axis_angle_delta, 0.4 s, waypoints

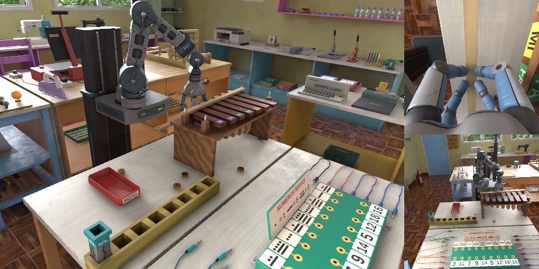R 361 145 135, 0 1 -100, 69 -72 -1, 25, tips 0 -23 156, 21 0 156, 0 21 155, -22 0 156. Base. Camera 1201 -846 642, -56 71 -44, 77 64 5

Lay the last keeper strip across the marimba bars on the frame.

position: 3.2 0.1 12.1; rotation: -0.64 0.25 -0.72 0.8; gripper: 1.0; thumb: 0.0 2.4 -1.4; index: -3.8 0.0 -2.7; middle: 0.0 -3.5 -2.5; ring: 3.6 0.0 -2.5
